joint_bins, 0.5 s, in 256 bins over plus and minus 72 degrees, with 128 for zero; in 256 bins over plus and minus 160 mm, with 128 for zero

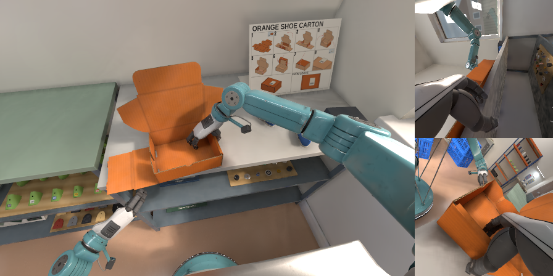R joints 66 27 -69 80 81 -64 -57, 522 -74 823, 16 -7 -98, -12 99 -9, 69, tips 16 4 125, 21 87 126, 4 89 125. L joints -18 8 8 96 120 -53 -155, 386 185 757, 86 -27 -44, -9 76 -64, 44, tips 15 -17 125, 21 -77 126, 4 -76 125. Torso joints 283. Base. Head -10 52. Camera 150 -13 1331, 61 -11 -79, -17 -99 0

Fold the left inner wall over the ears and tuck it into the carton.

128 128 128 128 128 128 128 143 128 137 128 127 120 128 128 124 128 123 135 124 149 123 143 145 105 128 125 127 128 129 128 128 128 128 128 128 128 128 128 128
